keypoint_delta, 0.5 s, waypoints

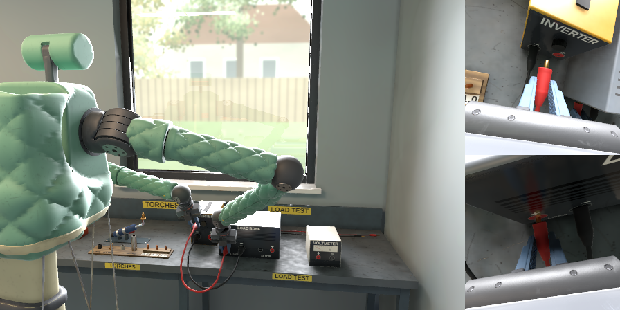R -32 710 1599, 6 89 45, 99 0 -14, 21. L -181 622 1687, 24 87 42, 97 -20 -14, 21. Base. Camera 762, 0 16 99, 100 0 0

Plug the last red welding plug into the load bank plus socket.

R501500506521499499480500504 L500500501480505503521496497 B500500501
